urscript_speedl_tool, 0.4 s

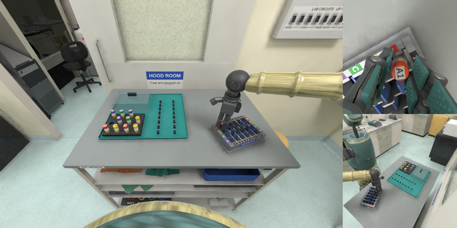R 260 474 469, 0 100 1, 43 -1 90, 30. Head 11 42. Camera 554, 0 66 75, 100 0 0

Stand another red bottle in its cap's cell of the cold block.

speedl(in_tool([0.079, -0.038, -0.071, 0.00, 0.00, 0.00]), a=5)
rq_move(188)
set_head([0.00, 0.00])
